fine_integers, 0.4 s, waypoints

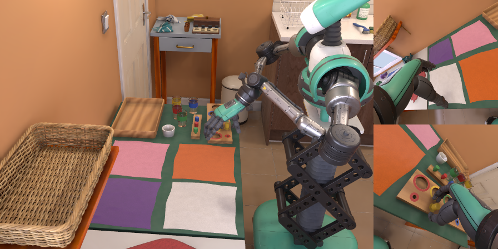R 403 -102 818, -1 -12 -99, 100 0 -1, 38, tips 15 20 124, 23 73 125, 7 73 125, -10 41 65, -22 39 59. L 426 305 1035, 0 0 -100, -95 -30 0, 96, tips 15 12 123, 21 -106 124, 4 -106 125, -13 -107 122, -28 -104 102. Base. Camera 437 1499 1782, 8 -85 -52, -99 -10 1
40300,-10192,81761,21605,21635,-1360,3781,1504,2043,12397,2334,7302,12480,663,7345,12493,-1001,4059,6549,-2157,3941,5926,42582,30480,103452,-25280,18585,-3,9600,1504,1198,12309,2111,-10565,12424,397,-10618,12530,-1255,-10690,12154,-2813,-10438,10221,0,0,0

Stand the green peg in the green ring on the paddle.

40945,-9958,85392,21629,21660,-1294,3753,1519,2052,12399,2331,7310,12478,677,7425,12480,-992,4079,6546,-2136,3944,5933,42574,30472,103459,-25279,18584,-4,9600,1504,1197,12309,2111,-10564,12424,397,-10618,12530,-1255,-10691,12154,-2813,-10437,10222,-1,-11,-2
